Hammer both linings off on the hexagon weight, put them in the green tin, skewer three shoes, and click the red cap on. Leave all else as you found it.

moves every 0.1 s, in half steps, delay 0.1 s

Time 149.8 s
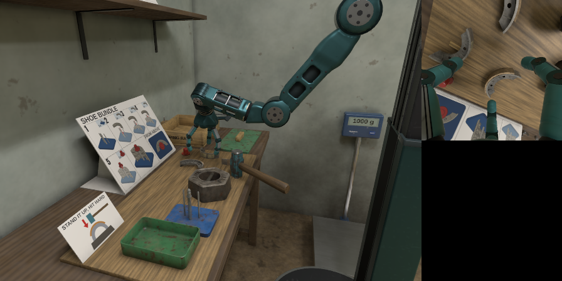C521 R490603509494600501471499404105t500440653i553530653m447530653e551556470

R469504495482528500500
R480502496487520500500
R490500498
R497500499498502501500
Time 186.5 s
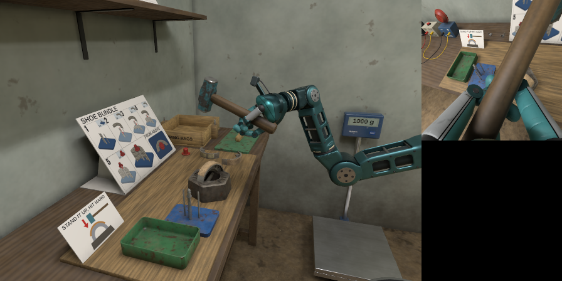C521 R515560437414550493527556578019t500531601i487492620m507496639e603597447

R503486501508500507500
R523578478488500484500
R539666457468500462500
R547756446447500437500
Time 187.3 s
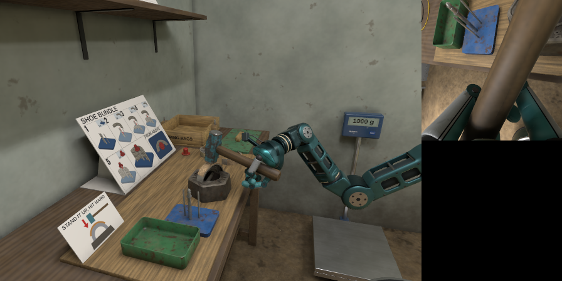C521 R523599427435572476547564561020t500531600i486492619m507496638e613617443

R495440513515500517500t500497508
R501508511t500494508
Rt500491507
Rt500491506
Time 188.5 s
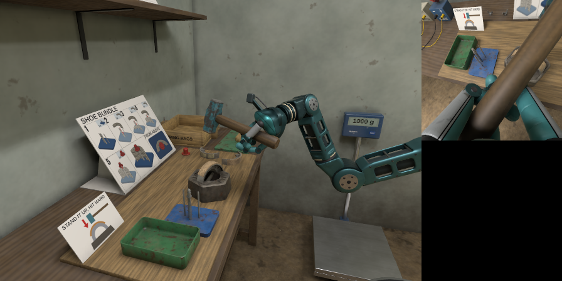C521 R518575432423563489536557574019t500530601i486492619m507496639e604601444

R476406525540498519500t500492513
R483424519532500516500t500490506
R495456509519500511500
R513530489498500496500t500498503
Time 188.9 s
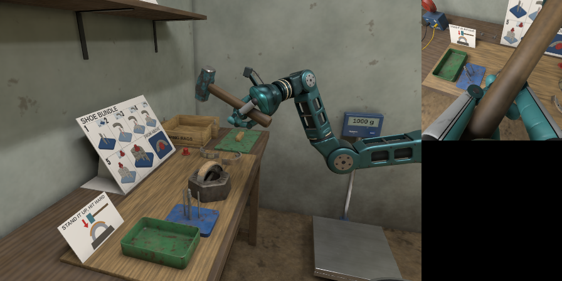C521 R512555439417556503530539587019t500530602i487492620m507496639e599586445

R533620467478500473500t500497504
R546716449456502446500t500496506
R549784441439502427500t500495508
R537680458t500494510
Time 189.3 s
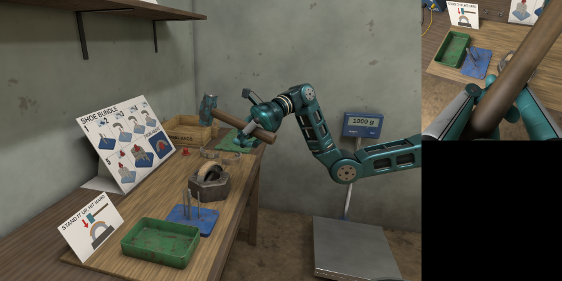C521 R517579433431572493539546580019t500528599i486492619m507496639e603599443

R508438489518498518500t500495513
R491334509534498539500t500499510
R493404512517500521500t500500508
R499482516t500499508
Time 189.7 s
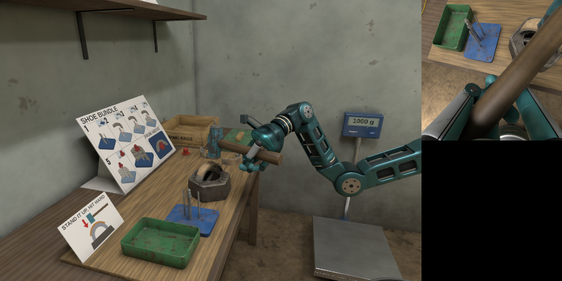C521 R520585428435575488542549577018t500527598i486492619m507496639e604603442

R500508509503500501500t500497509
Rt500496511
Rt500495512
Rt500494514
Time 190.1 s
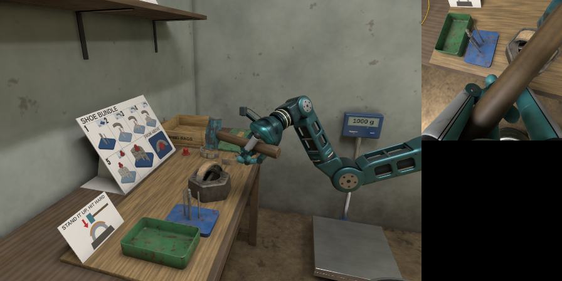C521 R519584430435575488542549576018t500528599i486492619m507496639e604602443

R497470508511500510500
R483436519518500520500
R473406526526498527500
R474396528529498528500
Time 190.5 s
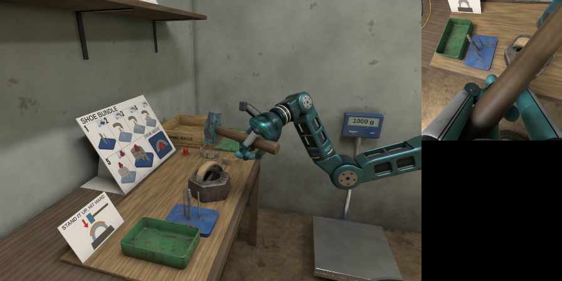C521 R517579432432573491540548578019t500528600i486492619m507496639e602598443

R474398528528498531500
R472400529528500531500
R478422524523500525500
R492456511
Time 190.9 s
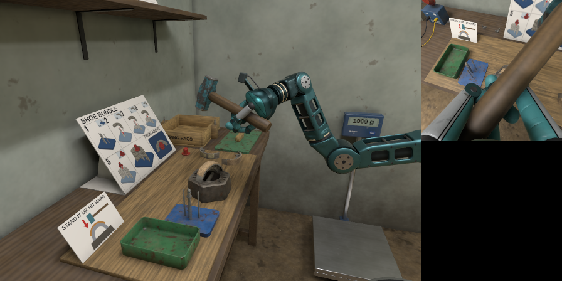C521 R510558438420560501531540586018t500527598i486492619m507496639e598585445

R514534491497500495500
R535622467477500471500
R549718450456500446500
R553784444440500425500
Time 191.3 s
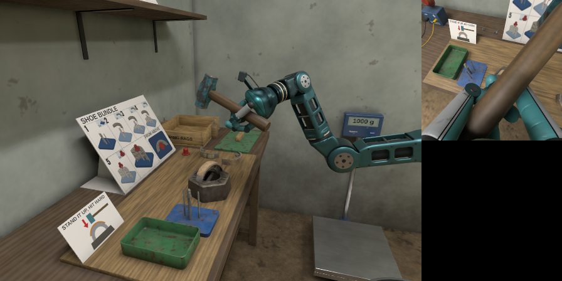C521 R512565437424565498534543584018t500528599i486492619m507496639e599589445

R540678459
R512436488518498518500
R493332508540500547500t500501507
R494402514523500525500
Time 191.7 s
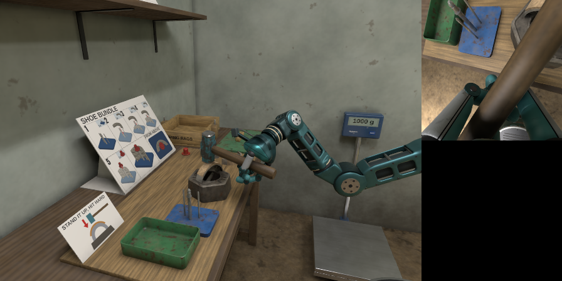C521 R518593429441579482545550575019t500528600i486492619m507496639e605604443

R499474512508500507500t500500506
Rt500497506
R500494500506500508500t500496505
Rt500494506
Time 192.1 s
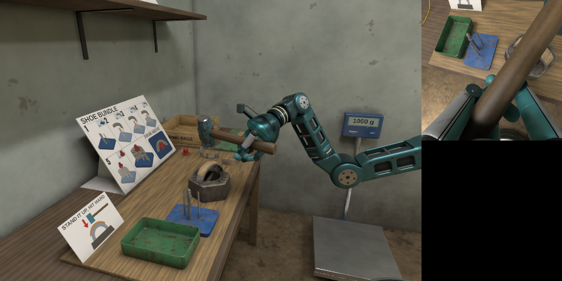C521 R517582431435575488541547578019t500529599i486492620m507496639e603599443

Rt500494507
Rt500494509
hold
R501482502504500509500
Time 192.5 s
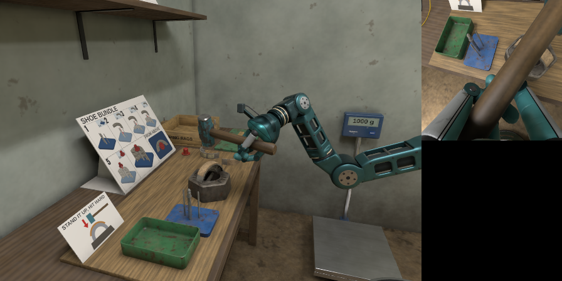C521 R517582431434574489540547579018t500527598i486492619m507496639e603599443

R495446507507500523500t500503509
R487410515511498537500t500504512
R484394519512498543500t500503514
R484396519512498543500t500500512
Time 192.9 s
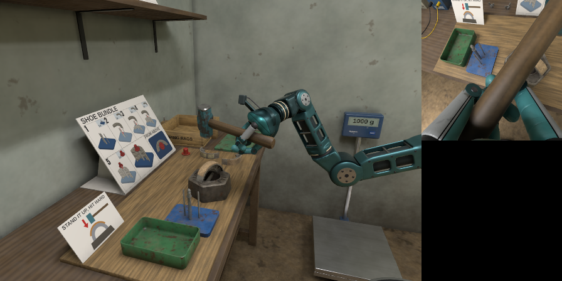C521 R514573432426567489534551579019t500530601i487492620m507496639e602597444

R482400518512500543500t500497509i491495482
R483410515512500539500t500494507
R494446510509500524500
R507504497500500504500
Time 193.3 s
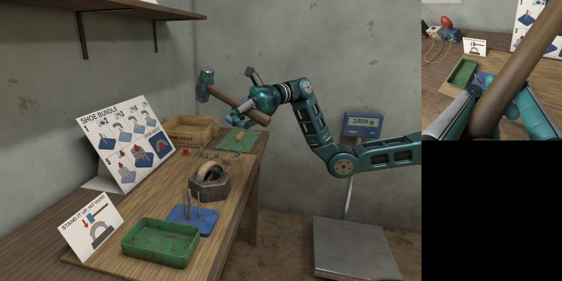C521 R510553436411545491520554582019t500530602i487492620m507496639e600591447

R526596476483500479500t500500505
R540688459463500456500t500499506
R544770448445500431500t500498508
R538734455450498437500t500497509
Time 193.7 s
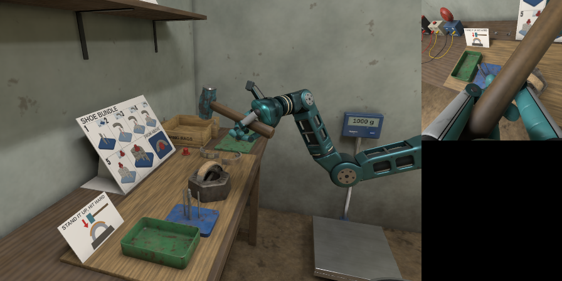C521 R514572432419556484528562573019t500529601i486492619m507496639e605603445

R519516480500498496500t500495510
R499348503534500539500t500496508
R494368510t500496506
R495454513511500510500t500495507
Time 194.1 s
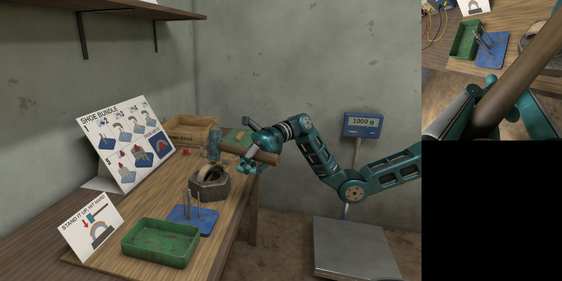C521 R518585426426563477536566566019t500529599i486492620m507496639e609611443

R501508511t500494508
R498500505t500493510
R503490501508500507500t500493513
R506490499510500506500t500494516
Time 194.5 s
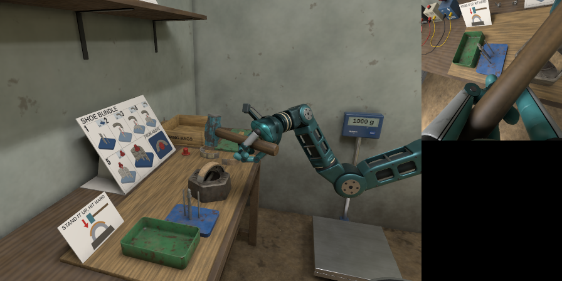C521 R516581428425562478535566567018t500526597i486492619m507496639e607608444

R506490499510500506500
R504492500510500506500
hold
R504494498509500505500
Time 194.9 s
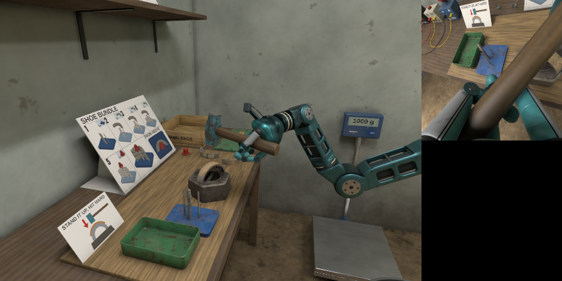C521 R517580428424561479534565568018t500527598i486492619m507496639e607608444

hold
R509494505t500502507
R520500519509504500500t500502509
R533508537510508497500t500502511
